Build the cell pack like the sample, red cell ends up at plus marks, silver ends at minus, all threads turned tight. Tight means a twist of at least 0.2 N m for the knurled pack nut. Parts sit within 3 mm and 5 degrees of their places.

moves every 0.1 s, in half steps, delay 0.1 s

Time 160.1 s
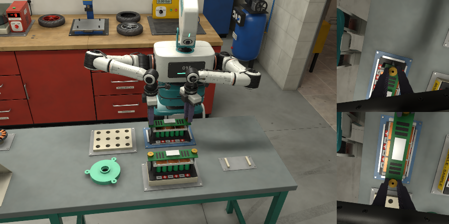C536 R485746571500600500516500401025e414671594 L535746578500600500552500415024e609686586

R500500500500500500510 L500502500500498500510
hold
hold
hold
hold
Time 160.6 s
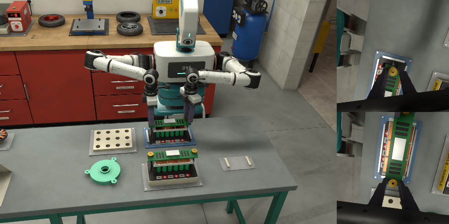C536 R485746571500600500516500401035e414671594 L535746578500600500552500415034e609686586

hold
R501500498500476500500e500496500 L501500498500476500500e502490501
R501500498500434500500 L501500498500434500500
R500500500500406500500 L500500500500406500500
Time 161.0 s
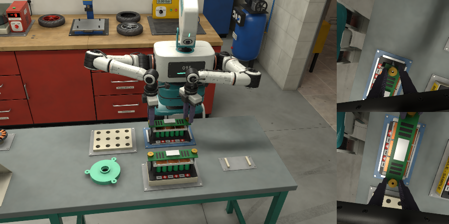C536 R486746571500600500530500405035e414671594 L535746578500600500564500423034e609685586

R500500500500396500500 L499500502500398500500e502484504
R500500500500394500500e499508497 L500500500500398500500
R500500500500396500500 L500500500500398500500
R500502500500396500500 L500500500500398500500
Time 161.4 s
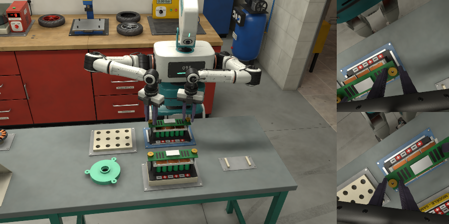C536 R486746571500600500589500455035e414673593 L535746578500600500599500490034e609682587

R500500500500396500500e498510499 L500500500500398500500e501480503
R499500502500396500500 L500500500500398500500
R500500500500396500500 L500498500500398500500
R500502500500396500500e498508499 L500500500500398500500e499478506
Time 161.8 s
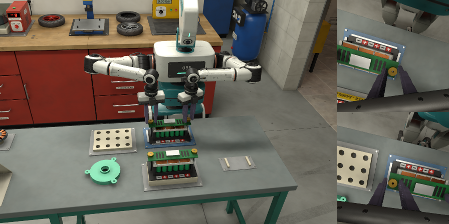C536 R486746571500600500595500532035e414676592 L535746578500600500578500563034e609678588

R500500500500396500500 L500500500500396500500
R500500500500396500500 L500500500500396500500
R500500500500396500500e498508499 L500500500500398500500e497478505
R500500500501396498500 L500500500501398498500
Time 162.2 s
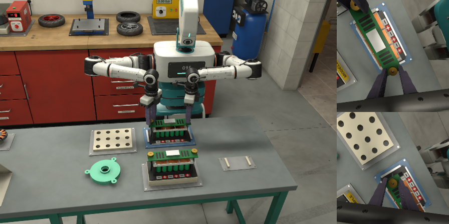C536 R486746571500600500543500590035e413678591 L535746578500600499510501600034e609674589

R500500500501396498500 L500500500502398501500e495474509
R498500499500396500500 L500500500500398500500
R500500500500396500500e501504498 L500498500500398500500
R500500500500396500500 L500500500500398500500
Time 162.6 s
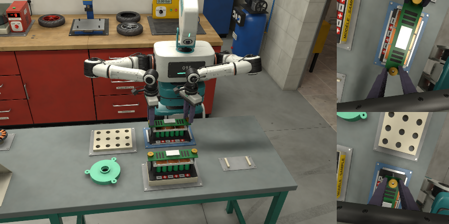C536 R485746571500600500465500594035e413680591 L535746578500600500436500577034e608668591

R500500500500396500500 L500500500500398500500
R500500500500396500500 L500500500500398500500e491472511
R500500500500396500500 L500500500500398500500
R500500500500394500500e501502498 L500500500500398500500
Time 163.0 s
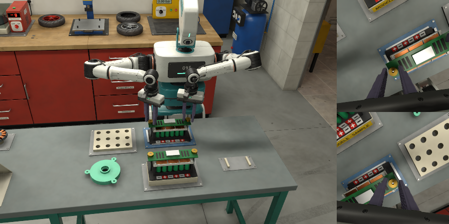C536 R486746571500600500409500540035e413682590 L535746578500600500400500510034e606663593

R500500500500394500500 L500500500500396500500e489470514
R500500500498396499500 L500500500500396500500
R500500500500396500500 L500500500500398500500e488470516
R500500500500396500500 L500500500500398500500
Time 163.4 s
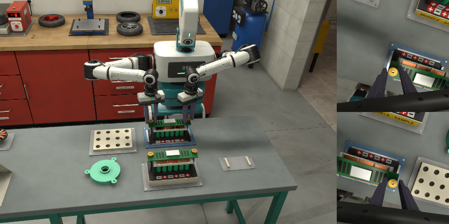C536 R485746571500600500407500462035e413683590 L535746578500600500423500436034e604657596

R500500500500396500500 L500498500500398500500e484468518
R500500500500420500500 L500500500500422500500
R500500500500462500500 L500500500500464500500
hold
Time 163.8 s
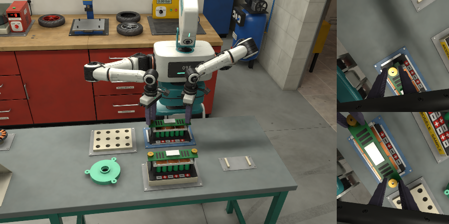C536 R485746571500600500450500413035e413685590 L535746578501600500477500403034e600650600

hold
L500500500500500500500
hold
hold
R500500500500500500481 L500500500500500500482
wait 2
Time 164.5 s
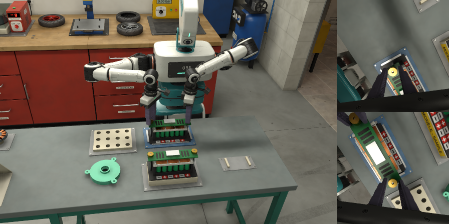C536 R485746571500600500451500413035e413685590 L535746578500600500478500402034e600650600

hold
hold
hold
R500500500500524500500 L500500500500524500500
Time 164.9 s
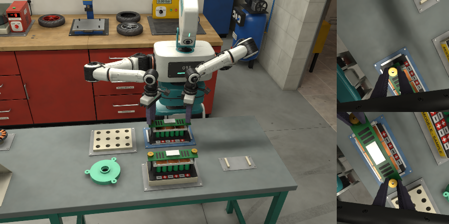C536 R485746571500600500451500413024e413685590 L535746578500600500478500402025e600650600

R500500500500566500500e501490503 L500500500500566500500e513518489
R500500500500594500500 L500500500499594502500
R500500500500602500500 L500500500500602500500e517528484
R500500500500602500500 L500500500502602501500
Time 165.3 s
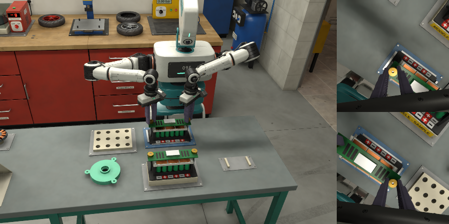C536 R486746571500600500414500450024e413684590 L535746578500600500432500427025e603654597

R500500500500602500500 L499500502502602501500
R500500500500602500500e502488501 L499500502500602500500e511528486
R500500500500604500500 L499500502500604500500
R500500500500604500500 L502500501500604500500e511526490
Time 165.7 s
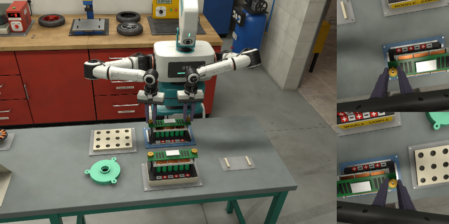C536 R486746571500600500403500525024e413682590 L535746578500600499400500496025e606661594

R500500500502602501500 L502500501502602501500
R500500500502602501500e502488501 L502500501500602500500e508524491
R500500500500604500500 L502500501500602500500
R500500500500604500500 L502500501500602500500
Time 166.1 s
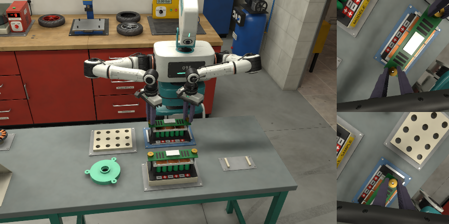C536 R486746571500600500450500587024e413681591 L534746578500600499427500568025e607667592

R500500500502602501500e502490501 L502500501500604500500e504522493
R500500500502602501500 L502500501500604500500
R500500500500604500500 L502500501500602500500
R500500500500604500500e501488503 L502500501500602500500e500520496
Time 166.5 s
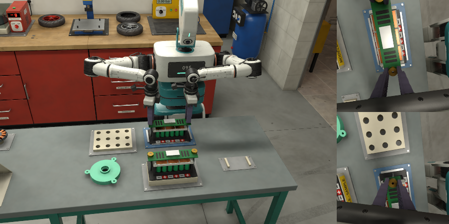C536 R486746571500600500526500596024e413679591 L534746578500600500497500600025e609672590

R500500500502602501500 L503500499500604500500
R500500500502602501500 L503500499500604500500
R500500500500602500500 L503500499500602500500e502514497
R500500500500604500500 L503500499500602500500
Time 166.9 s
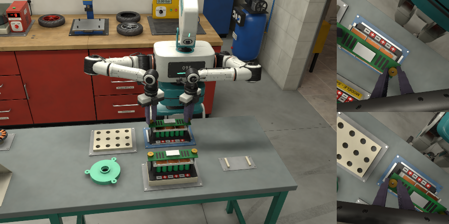C536 R486746571500600500587500549024e413677592 L534746578500600500569500572025e609677588

R500500500500604500500e501484505 L501500498500602500500
R500500500500602500500 L501500498500602500500
R500500500500602500500 L501500498500602500500e498514496
R500500500500602500500 L501500498500604500500
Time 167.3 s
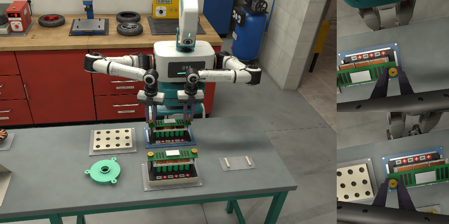C536 R486746571500600500596500473024e414674593 L535746578500600500600500502025e609681587

R500500500500602500500 L500500500500604500500
R500500500500604500500e502488504 L500500500500602500500e499512497
R500500500500604500500 L500500500500602500500
R500500500500580500500 L498500499500580500500
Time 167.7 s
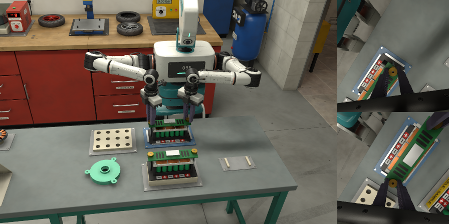C536 R485746571500600500549500413024e414672593 L535746578500600500572500430025e609684587

R500500500500538500500 L498500499500538500500
hold
hold
R500500500500500500510 L498500499500500500510
L498500499500500500509
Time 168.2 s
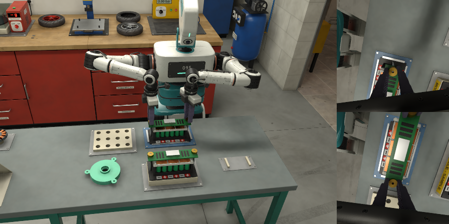C536 R485746571500600500524500403024e414671594 L535746578500600500551500414025e609686586

hold
hold
hold
hold
R500500500500492500500 L502500501500492500500
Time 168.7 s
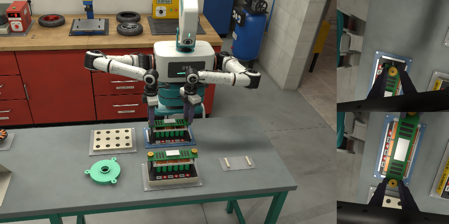C536 R485746571500600500524500403034e414671594 L534746578500600500551500414034e609686586

R500500500500456500500 L500500500500456500500e503490502
R500500500500416500500 L500500500500418500500
R500502500500400500500e498508499 L500500500500400500500
R500500500500398500500 L499500502500396500500e502484504
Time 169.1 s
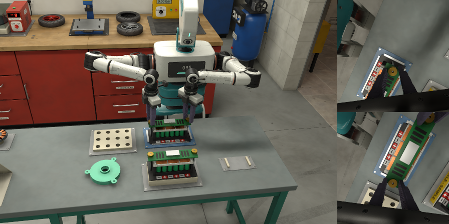C536 R486746571500600500554500416034e414672593 L535746578500600500576500435034e609684587

R500498500500398500500 L500500500500396500500
R500500500500398500500 L500500500500398500500
R500502500500396500500 L500500500500398500500e500482504
R500500500500396500500 L500500500500398500500
